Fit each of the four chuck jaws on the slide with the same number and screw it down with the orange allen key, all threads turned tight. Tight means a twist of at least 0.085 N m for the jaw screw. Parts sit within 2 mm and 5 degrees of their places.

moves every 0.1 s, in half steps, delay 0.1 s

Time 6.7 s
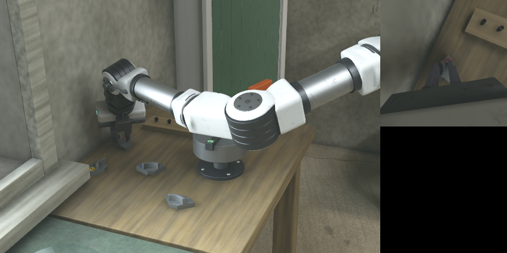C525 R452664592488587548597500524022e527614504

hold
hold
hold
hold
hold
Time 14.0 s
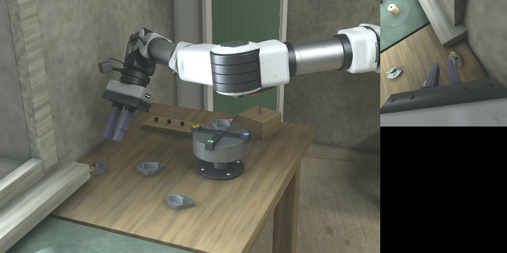C525 R448651559465577446418503558022e519593517

R467530498495486512500
R489524498
R497514500
R498508499
R500504500
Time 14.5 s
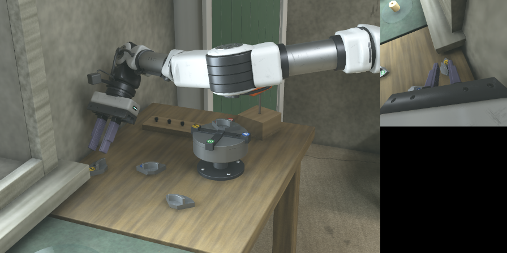C525 R443656559465574442415500552022e519596522

hold
hold
R502514501
R502530501501498498500
R502534501
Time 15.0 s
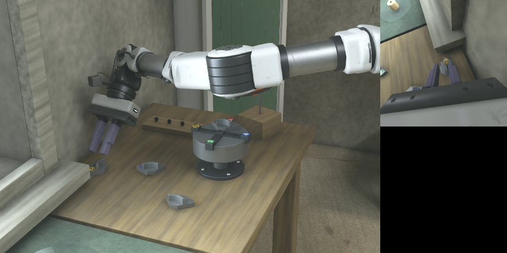C525 R443659559465574443414500552022e519598523

R502528501
R502518501
R500512500
hold
hold
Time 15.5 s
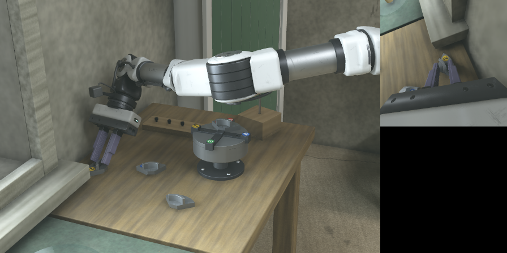C525 R443664559465574443414500552022e519600524

R500500500500500500478
hold
hold
hold
hold
hold
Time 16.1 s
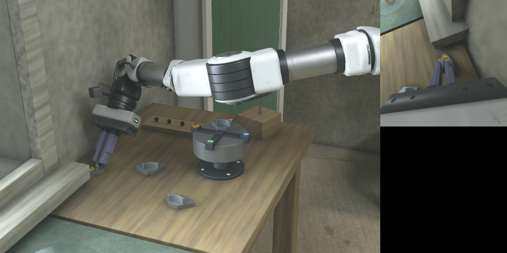C525 R443664559465574443414500552008e519600524

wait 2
R502492501
R503480500
R514466499
R533456499
R561446500500502503500e502462454
R588440500e504426450
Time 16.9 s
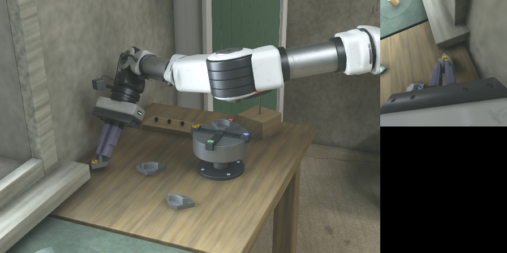C525 R448656559465574443415499552008e519595517

R603440500500502500500
R608442498e511376475
R609444497500500497500e517356493
R610440495498500499500e522392487
R612444499e520440477
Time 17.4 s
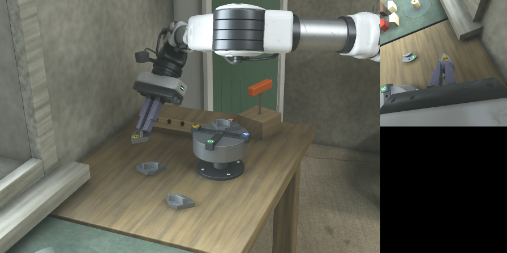C525 R476641559463574444416499554008e523566510

R609448499
R606460500500502500500
R601476500
R574496501
R543510500e501488511
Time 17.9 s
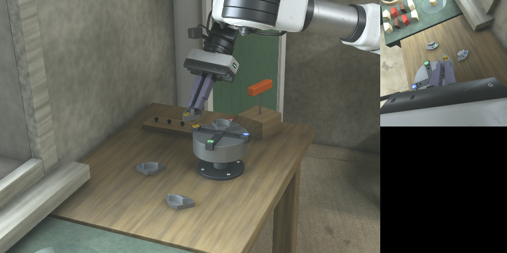C525 R504631560461574445417498556008e526559506

R520516501e501482514
R507512501e502484513
R502510501e500492506
hold
hold
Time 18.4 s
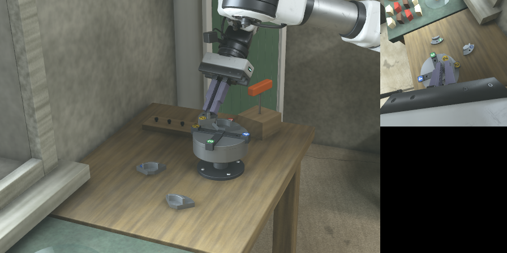C525 R508634560462574445417498556008e526556509

R500500500
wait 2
R502502501
R502506501500502500500
R500510503
R500510503
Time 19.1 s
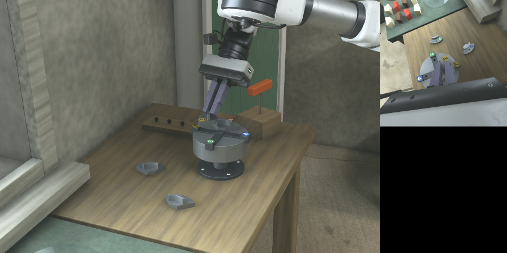C525 R508635560461574445417498556008e526557509

R502510501
R500510500
R500510500
R500512500
R500512500499500502500
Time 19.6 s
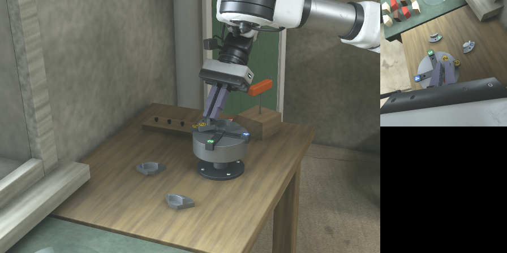C525 R508639560461574445417498556008e525559510

R500510500
R500510500
R500510500
R500508500
hold
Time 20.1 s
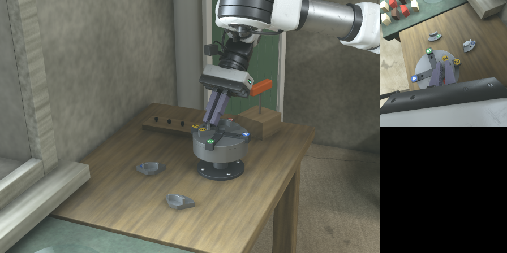C525 R508641560461574445417498556008e524561511

hold
R500502500501500498514
hold
R500502500500500500500
hold
R500502500
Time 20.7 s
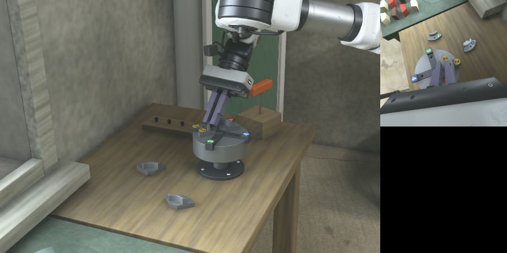C525 R508642560461574445417498556019e524561511

hold
hold
hold
R500494500
R500486500
R500476500
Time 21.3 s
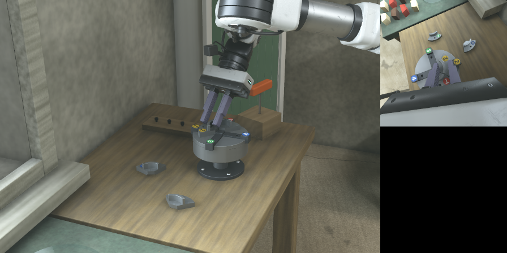C525 R508640560461574445417498556022e524560510

R498468499500502500500
R498470493501508493500
R493476483500516482500
R482486460502534464500
R470494437505550451500
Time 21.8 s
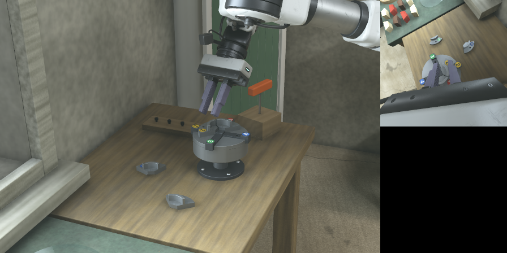C525 R506634556464579451427509567022e529555500

R465506422508560448500
R462518419511566448500
R462536422514572451500
R465552424517578453500
R468562427520580459500
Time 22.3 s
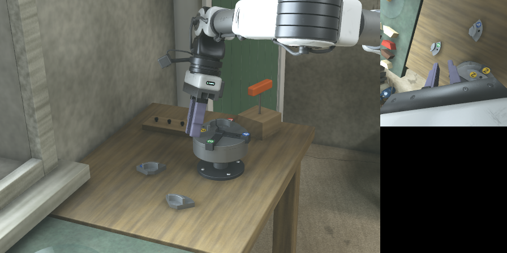C525 R496640535483596477488521597022e547562471

R468564433523580464500
R473560442522572472500
R480556456520558480500
R488542474513538488500
R495528488
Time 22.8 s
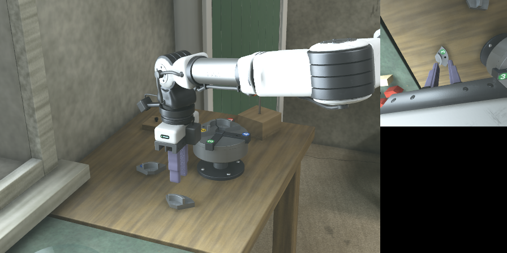C525 R490656521500600500546500589022e555577460

R500516497
R500508500
hold
hold
R498514499
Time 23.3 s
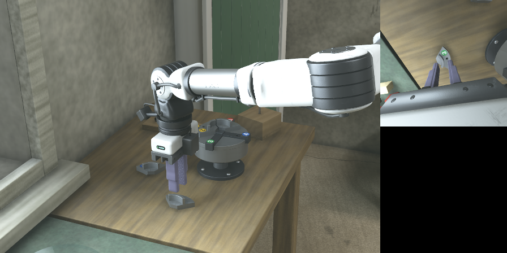C525 R490658520500600500547500588022e554579460

R497528497499500502500
R498534496
R500528497
R500520500
R500512500
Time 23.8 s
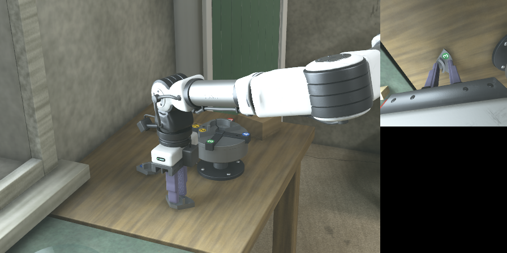C525 R489665520499600500547500588022e554582461

hold
hold
R500500500500500500478
hold
hold
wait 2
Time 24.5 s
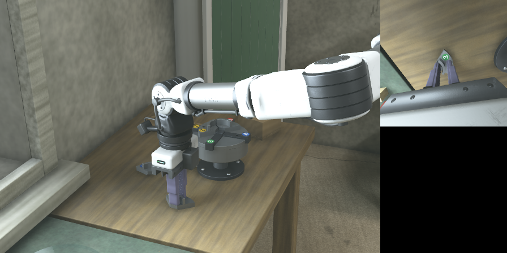C525 R489666519499600500547501588008e554582461

hold
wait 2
R500490500
R502480501500504500500
R502468504500530500500
R505460510500560500500
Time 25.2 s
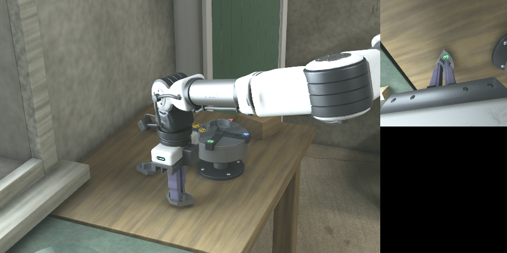C525 R490662520499600500555501584007e554580460

R511452515500582500500e504484498
R516446522500594500500
R517444526500600500500
R519446527501602498500
R520448528501602498500
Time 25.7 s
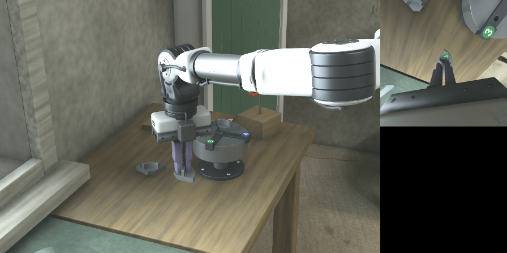C525 R494648526499600500599501513007e555574461

R518448529500602500500
R519448530500602500500
R522450532500602500500
R525460535500602500500
R528468541500602500500
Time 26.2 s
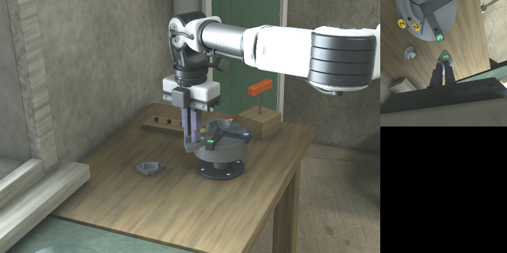C525 R499635534499600500568501427007e554570462

R533480547500602500500
R535488551500602500500
R535496551498602499500
R532500549500598500500
R525506538500576500500
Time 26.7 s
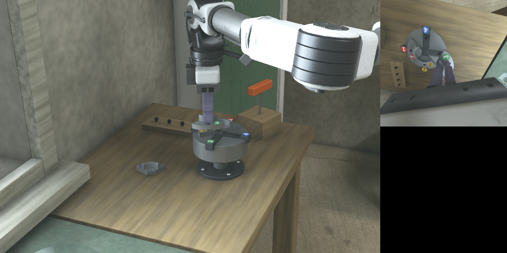C525 R508632548499600500481500402007e548572466

R519512527500548500500
R511514515501524498500
R503512505
R500508500500500500500
R500504500
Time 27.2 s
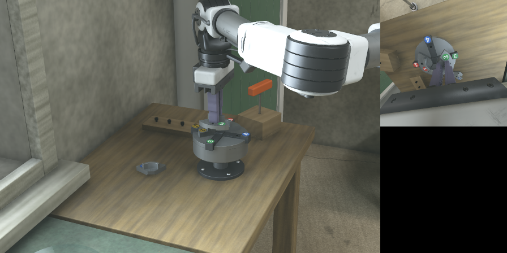C525 R511636552499600501459500409007e546574468

R500502500
hold
hold
hold
R500500500
R500506500
